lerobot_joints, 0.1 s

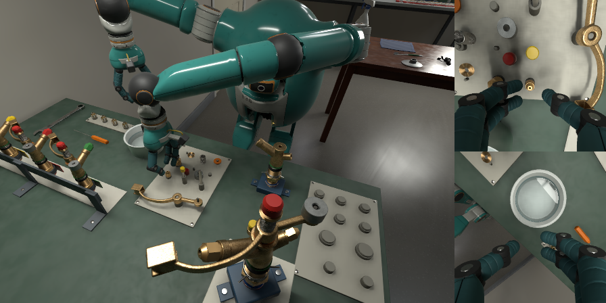R joints 126 99 -90 122 -70 89 -92, 401 -317 175, -1 0 -100, 77 -64 0, 27, tips 0 -23 145, 12 21 146, -12 21 146. L joints 127 5 -101 43 -62 79 60, 532 -151 59, -1 1 -100, 100 1 -1, 24, tips 0 24 146, 12 -18 146, -12 -17 147. Torso joints 412. Base. Camera 881 174 537, -67 -27 -69, -39 92 2
{"right_j1.pos": 126.0, "right_j2.pos": 99.0, "right_j3.pos": -89.8, "right_j4.pos": 122.0, "right_j5.pos": -69.8, "right_j6.pos": 89.5, "right_j7.pos": -91.7, "right_grip.pos": 21, "right_thumb_x.pos": 0.0, "right_thumb_y.pos": -22.5, "right_thumb_z.pos": 145.3, "right_index_x.pos": 11.5, "right_index_y.pos": 21.4, "right_index_z.pos": 146.5, "right_middle_x.pos": -11.5, "right_middle_y.pos": 21.4, "right_middle_z.pos": 146.5, "left_j1.pos": 127.3, "left_j2.pos": 5.3, "left_j3.pos": -100.6, "left_j4.pos": 43.0, "left_j5.pos": -61.6, "left_j6.pos": 78.5, "left_j7.pos": 60.1, "left_grip.pos": 19, "left_thumb_x.pos": 0.0, "left_thumb_y.pos": 23.9, "left_thumb_z.pos": 145.5, "left_index_x.pos": 11.5, "left_index_y.pos": -17.8, "left_index_z.pos": 146.5, "left_middle_x.pos": -11.5, "left_middle_y.pos": -17.5, "left_middle_z.pos": 146.8, "t1.pos": 411.9, "forward.pos": 0.0, "left.pos": 0.0, "turn_left.pos": 0.0}

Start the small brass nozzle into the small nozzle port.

{"right_j1.pos": 126.0, "right_j2.pos": 99.1, "right_j3.pos": -89.8, "right_j4.pos": 122.0, "right_j5.pos": -69.8, "right_j6.pos": 89.5, "right_j7.pos": -91.7, "right_grip.pos": 21, "right_thumb_x.pos": 0.0, "right_thumb_y.pos": -22.9, "right_thumb_z.pos": 145.2, "right_index_x.pos": 11.5, "right_index_y.pos": 21.9, "right_index_z.pos": 146.4, "right_middle_x.pos": -11.5, "right_middle_y.pos": 21.9, "right_middle_z.pos": 146.4, "left_j1.pos": 127.4, "left_j2.pos": 5.8, "left_j3.pos": -100.7, "left_j4.pos": 44.0, "left_j5.pos": -61.8, "left_j6.pos": 77.9, "left_j7.pos": 60.6, "left_grip.pos": 12, "left_thumb_x.pos": 0.0, "left_thumb_y.pos": 20.9, "left_thumb_z.pos": 145.5, "left_index_x.pos": 11.5, "left_index_y.pos": -18.8, "left_index_z.pos": 146.5, "left_middle_x.pos": -11.5, "left_middle_y.pos": -18.5, "left_middle_z.pos": 146.8, "t1.pos": 411.9, "forward.pos": 0.0, "left.pos": 0.0, "turn_left.pos": 0.0}
